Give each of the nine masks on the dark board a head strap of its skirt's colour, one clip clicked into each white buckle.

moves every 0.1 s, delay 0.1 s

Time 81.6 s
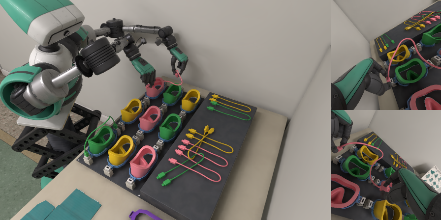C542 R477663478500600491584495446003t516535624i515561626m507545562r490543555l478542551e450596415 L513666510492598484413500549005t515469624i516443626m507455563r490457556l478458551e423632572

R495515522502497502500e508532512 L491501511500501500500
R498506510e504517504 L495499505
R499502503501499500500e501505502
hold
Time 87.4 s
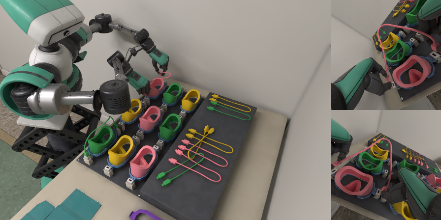C542 R473676479514597519586497449003t514534624i516560625m507545563r490543557l478541552e456620399 L493670514509598515414501550005t515469624i516443626m507455563r490457556l478458551e408629580

hold
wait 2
L501503500t502488497i502510497
L501506499t502490498i501508498
L501510499t502492498i501507498
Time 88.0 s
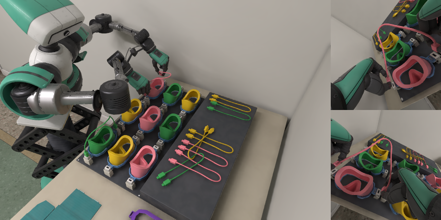C542 R473676479514597519586497449003t514534624i516560625m507545563r490543557l478541552e456620399 L493671514509598515414501551005t516468624i516442626m507455563r490457556l478458551e409629580

L501511500t501493498m500500501r500500501
L500511500t500494499i501508498l500500501
L500510500i501507498m500500502r500500502
L499509499t500494499m500500502l501501502
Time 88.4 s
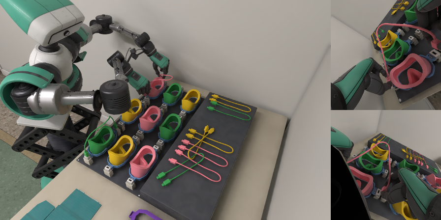C542 R473676479514597519586497449003t514534624i516560625m507545563r490543557l478541552e456620399 L493675514509598515414501550005t516469625i516442626m507455564r490457557l478458552e409630580

L498508498i501506498m500501502r500501502
L498507497t500494498m500501502l501501502
L498505496
L498502497r500500501
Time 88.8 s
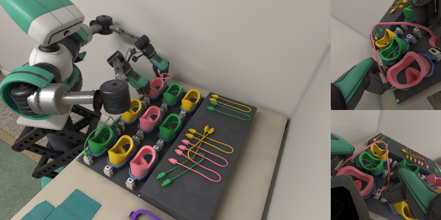C542 R473676479514597519586497449003t514534624i516560625m507545563r490543557l478541552e456620399 L493678514509598515414501550005t515469624i516442626m507456566r490458559l479460554e409631580

Lt501495499i501507498m500500501
hold
hold
Lt501493498i501509497m500500501r500500501l500500501
L500499500t502488497i502513496m500499500r500500499l501500500
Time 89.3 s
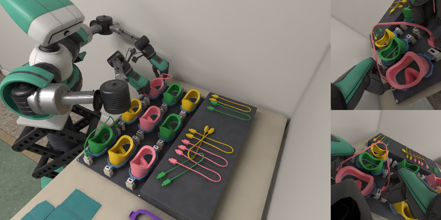C542 R473676479514597519586497449003t514534624i516560625m507545563r490543557l478541552e456620399 L493678513509598515414501550005t514469624i516442626m507456567r490458560l479460554e409631580

L501498502t502486496i503515495m500499498r500499498l500499498
L503496505m500500497
L505495509497499501500i502515494m500500497r500499497
L507494513493498504500t502486496m500500497l500499498
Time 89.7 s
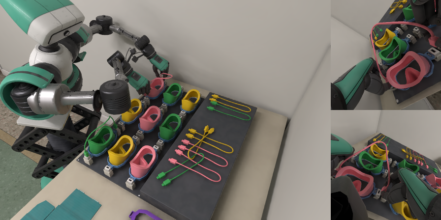C542 R473676479514597519586497449003t514534624i516560625m507545563r490543557l478541552e456620399 L494678514509599515414501550004t514469624i517443626m507456565r490457558l478459553e408631580

L509495517486498509500
L510494518480498511500
L509495516481498510500
L507496512486498507500
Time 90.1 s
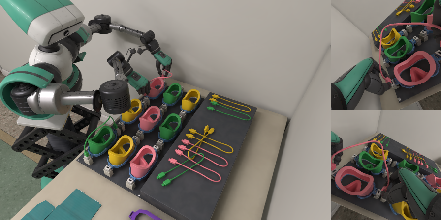C542 R473676479514597519586497449003t514534624i516560625m507545563r490543557l478541552e456620399 L497676520497600494412501548005t514469624i516444626m507455563r490457556l478458551e406630581

L503497506493499504500
hold
hold
hold
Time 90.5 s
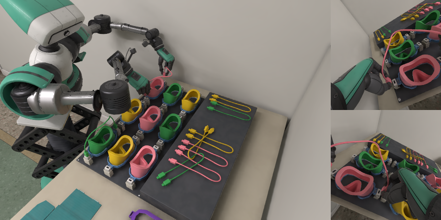C542 R473676479514597519586497449003t514534624i516560625m507545563r490543557l478541552e456620399 L498675522493599485412501547005t514469624i516444626m507456563r490457556l478458551e406630581

R501501501499501499500 L499502498500499499500
R501503503498502498500 L498503496500498499500
R501506505497502497500 L497505495500497499500
R501507505497502497500 L496506495
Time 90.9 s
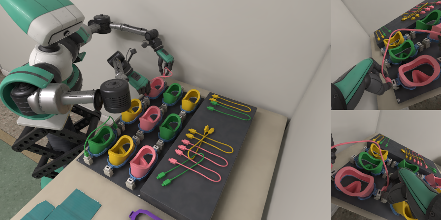C542 R473677480517597517585494447003t514534624i516560625m507545563r490543557l478541552e456620402 L497676521494599485411502545005t514469624i516444626m507456563r490457556l478458551e405630581

R501507503 L497507496
R501506501499501499500 L499506497500499500500
R500506500 L500505499
R500506500 L500505500
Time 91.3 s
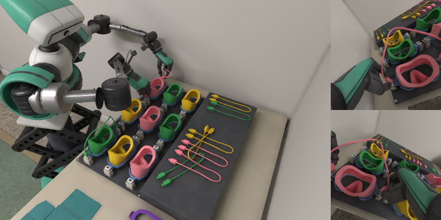C542 R474680481519597514584492446003t514534624i516560625m507545563r490543557l478541552e456621405 L497679520494599485410502543005t514469624i516444626m507456563r490457556l478458551e405631581

R499504500 L500504500
R499504500 L500504500
L500504500
hold
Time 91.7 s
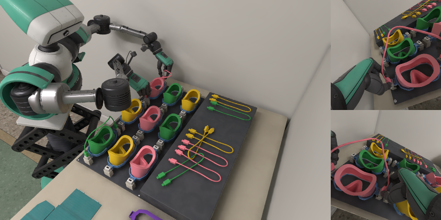C542 R474681481519597515584491446003t514535624i515560625m507545563r490543557l478541552e456622405 L497679520495599485410502543004t514469624i516444626m507456563r490457556l478458551e405631581

hold
hold
R501504500500500501500t502516495i503483494l500500499 L500504500500500500500t502483495i503517494
R501505500500501501500t503523491i504476490 L500505500500499500500t503476492i504524490
R500506500t503524491e500499502 L499506501t504475491i505525489
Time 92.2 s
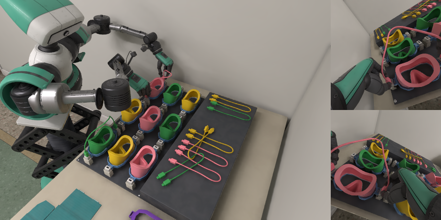C542 R474681481519597515584492446003t514535624i516560625m507545563r490543557l478541551e456622405 L497679520495599485410502543004t514469624i516444626m507456563r490457556l478458551e405631581

R500506500500501501500i503476490 L499507501500499500500m500499500
R501507500500501501500i498476489 L500508501500499500500
L500509501500499500500
R501508500499501501500t504525490i504476490r500500499
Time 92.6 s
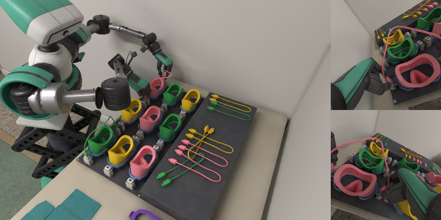C542 R474681481519597515583492444002t514535624i516559625m507545563r490543556l478541551e456622406 L497680520496599484409503542004t514469624i516444626m507455563r490457556l478458551e404631581

hold
hold
hold
hold
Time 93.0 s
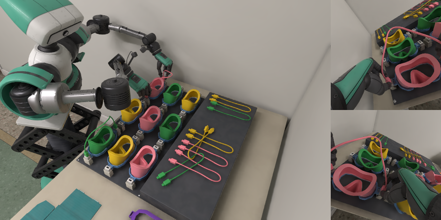C542 R473682481519597514582492444002t516535624i522559626m507545563r490543556l478541551e456622406 L496680520497599484409504542004t514469624i516444626m507455563r490457556l478458551e404631581

R501504500500502501500t503528488i499472486 Lt504471488i506528485
R501503499500503501500t505535483i501465481 L501509502t505464483i507535479
R501503499t505536482i502464480 L500512502t506463483i508536479e500498500
Rt507536481i505465480 L499515501t506463482
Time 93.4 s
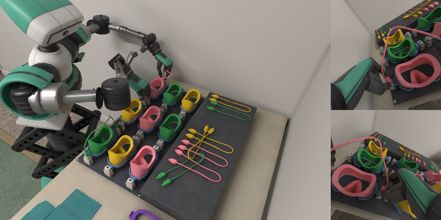C542 R473681481519597514581492441002t515535624i517559625m507545563r490543556l478541551e456622406 L497680520497599484409504542004t514468624i516444626m507455563r490457556l478458551e404631581

Rt507537481i506465481 L498518501
R501505500 L499521501
R501509500 L500518502
R501515500 L500516501
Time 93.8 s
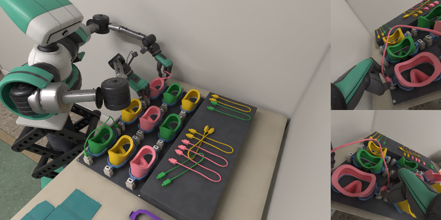C542 R473681480520597514581492441001t515536624i517559625m507545563r490543556l478541551e456622406 L497682520498599484409505542004t514468624i516444626m507455563r490457556l478458551e404630581

R501519500499501501500 L500511501
R501522501t505536481i506464480 L501507501
L501506501
hold
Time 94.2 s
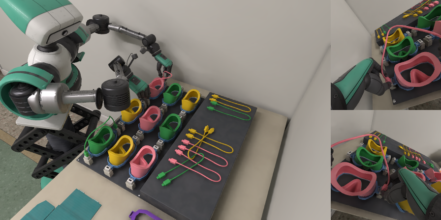C542 R473685480520597514580492441001t515536624i516560626m507545563r490543556l478541551e456624407 L496681520497599484409504542004t514468624i516444626m507455563r490457556l478458551e404630581

R501505500
R502499500
R502498500
hold
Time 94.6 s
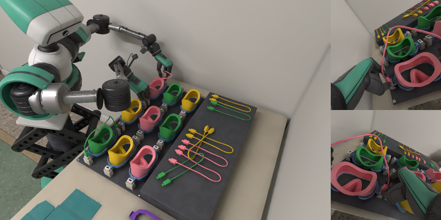C542 R473684480519597513580492441001t515536624i516560626m507545563r490543556l478541551e456624407 L497681520497599484409504542004t514468624i516444626m507455563r490457556l478458551e404630581

hold
hold
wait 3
R502501500
hold
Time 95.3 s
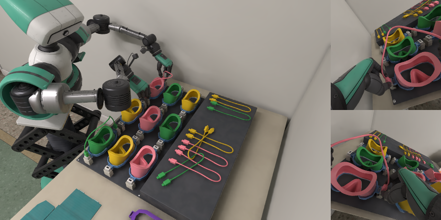C542 R474684480519597513580492441001t514536624i516560626m507545563r490543556l478541551e456624407 L497681520497599484409504542004t514468624i516444626m507455563r490457556l478458551e404630581

hold
hold
Rt503520493i503481492
Rt501500500i500499500
Rt500499500i500501500
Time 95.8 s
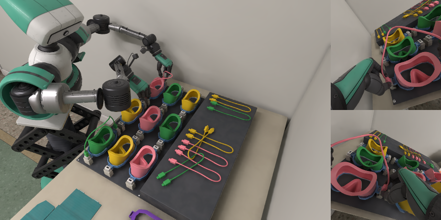C542 R474684480519597513580492441003t514535624i517560626m507545563r490543556l478541551e456624407 L497681520497599484409504542004t514468624i516444626m507455563r490457556l478458551e404630581

Rt500499500i499502500
Rt500499499i499502499
Rt500499499i499502499
Rt501495500i500504500m500498503r500500503l500499503
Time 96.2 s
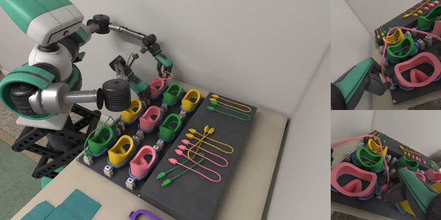C542 R474684480519597513580492441007t514532624i516563625m507545563r490543556l478541551e456624407 L497681520497599484409504542004t514468624i516444626m507455563r490457556l478458551e404630581

Ri500503500m500497505r500499504
Rt501497500i500501500m500499507r500498507l501498506
Ri499499500m499500506l501500504
R500500500501499500500t500501500i499499500m499502504r500500504l501500502
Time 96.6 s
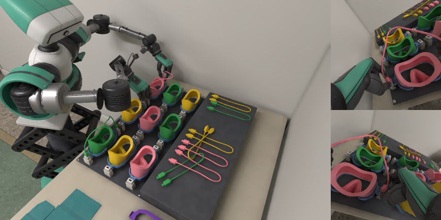C542 R474684480519597513580492441011t515528624i516565625m507543570r490541562l478539556e456624407 L497681520497599484409504542004t514468624i516444626m507455563r490457556l478458551e404630581

R501499500501498500500m499501504r500500502l500500502
R502497500503496501500m500500502r500500502
R503495499504494501500m500500502
R502494498505493501500r500500502l500500502
